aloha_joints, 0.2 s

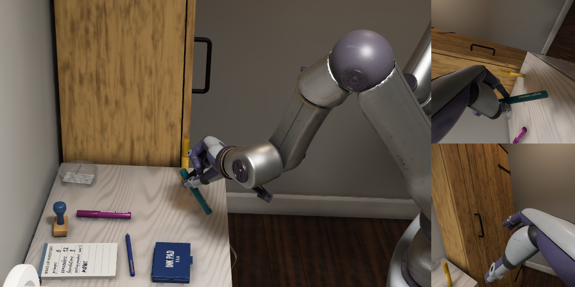R joints -52 26 141 62 -76 14, 435 -46 237, 75 38 -54, 64 -63 45, 106, tips 16 -12 136, 28 115 137, 5 116 138, -18 116 134. L joints 12 21 136 -36 -39 -50, 545 288 112, 68 16 -72, -48 83 -27, 0, tips 15 -37 137, 23 -63 138, 6 -32 85, -11 -28 74. Camera -150 1278 843, 48 -74 -47, -82 -57 6
[0.204, 0.370, 2.368, -0.634, -0.681, -0.879, 0.00, 0.015, -0.037, 0.137, 0.023, -0.063, 0.138, 0.006, -0.032, 0.085, -0.011, -0.028, 0.074, -0.906, 0.446, 2.457, 1.074, -1.326, 0.243, 1.00, 0.016, -0.012, 0.136, 0.028, 0.115, 0.137, 0.005, 0.116, 0.138, -0.018, 0.116, 0.134]

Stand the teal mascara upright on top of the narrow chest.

[0.137, 0.449, 2.401, -0.479, -0.890, -1.098, 0.00, 0.016, -0.044, 0.135, 0.023, -0.055, 0.136, 0.005, -0.032, 0.082, -0.011, -0.028, 0.071, -0.906, 0.445, 2.458, 1.073, -1.326, 0.244, 1.00, 0.016, -0.012, 0.136, 0.028, 0.115, 0.137, 0.005, 0.116, 0.138, -0.018, 0.116, 0.134]
